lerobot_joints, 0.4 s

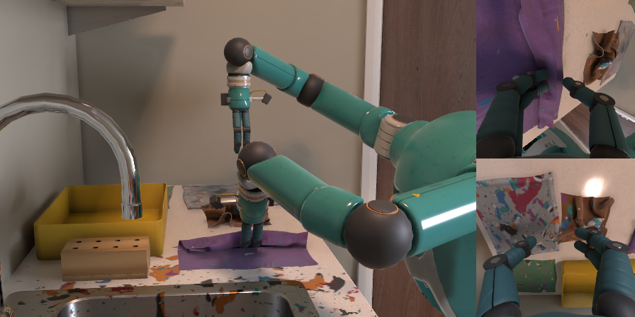R joints 123 88 -68 97 111 -110 -48, 472 -328 168, -1 0 -100, -1 100 0, 59, tips 0 -39 146, 12 37 147, -12 38 147. L joints 96 57 -55 106 -77 64 -24, 490 -12 34, -1 -65 -76, -2 -76 65, 21, tips 0 20 145, 12 -19 146, -12 -18 147. Torso joints 392. Base. Camera 637 1159 412, -11 -98 -18, -99 11 -1
{"right_j1.pos": 122.9, "right_j2.pos": 88.2, "right_j3.pos": -67.7, "right_j4.pos": 97.3, "right_j5.pos": 111.2, "right_j6.pos": -110.0, "right_j7.pos": -48.5, "right_grip.pos": 47, "right_thumb_x.pos": 0.0, "right_thumb_y.pos": -39.0, "right_thumb_z.pos": 145.6, "right_index_x.pos": 11.5, "right_index_y.pos": 37.4, "right_index_z.pos": 146.6, "right_middle_x.pos": -11.5, "right_middle_y.pos": 37.7, "right_middle_z.pos": 146.8, "left_j1.pos": 96.1, "left_j2.pos": 56.9, "left_j3.pos": -54.7, "left_j4.pos": 106.0, "left_j5.pos": -76.8, "left_j6.pos": 63.9, "left_j7.pos": -24.2, "left_grip.pos": 17, "left_thumb_x.pos": 0.0, "left_thumb_y.pos": 20.0, "left_thumb_z.pos": 145.4, "left_index_x.pos": 11.5, "left_index_y.pos": -18.9, "left_index_z.pos": 146.5, "left_middle_x.pos": -11.5, "left_middle_y.pos": -17.8, "left_middle_z.pos": 146.6, "t1.pos": 391.8, "forward.pos": 0.0, "left.pos": 0.0, "turn_left.pos": 0.0}

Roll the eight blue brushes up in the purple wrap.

{"right_j1.pos": 122.9, "right_j2.pos": 88.2, "right_j3.pos": -67.7, "right_j4.pos": 97.2, "right_j5.pos": 111.2, "right_j6.pos": -110.0, "right_j7.pos": -48.5, "right_grip.pos": 48, "right_thumb_x.pos": 0.0, "right_thumb_y.pos": -38.8, "right_thumb_z.pos": 145.6, "right_index_x.pos": 11.5, "right_index_y.pos": 37.4, "right_index_z.pos": 146.6, "right_middle_x.pos": -11.5, "right_middle_y.pos": 38.0, "right_middle_z.pos": 146.9, "left_j1.pos": 92.4, "left_j2.pos": 57.9, "left_j3.pos": -52.5, "left_j4.pos": 106.5, "left_j5.pos": -75.0, "left_j6.pos": 60.4, "left_j7.pos": -27.1, "left_grip.pos": 20, "left_thumb_x.pos": 0.0, "left_thumb_y.pos": 22.0, "left_thumb_z.pos": 145.2, "left_index_x.pos": 11.5, "left_index_y.pos": -20.8, "left_index_z.pos": 146.3, "left_middle_x.pos": -11.5, "left_middle_y.pos": -21.5, "left_middle_z.pos": 146.7, "t1.pos": 391.8, "forward.pos": -0.1, "left.pos": 0.2, "turn_left.pos": 0.0}
